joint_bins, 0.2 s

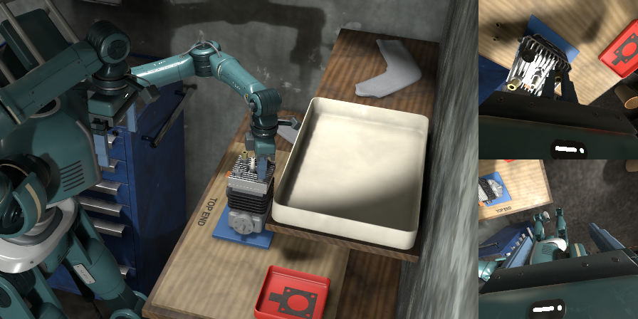R joints 164 32 -117 89 -31 110 -128, 311 -167 527, 0 0 -100, 0 -100 0, 110. L joints 102 44 -94 90 -81 94 -112, 504 223 219, 0 -1 -100, 37 -93 1, 13. Torso joints 421. Base. Camera 799 -1071 1240, -21 77 -60, 96 29 3

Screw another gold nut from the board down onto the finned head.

128 128 128 128 128 128 128 255 126 128 131 129 127 130 87 0 128 128 128 128
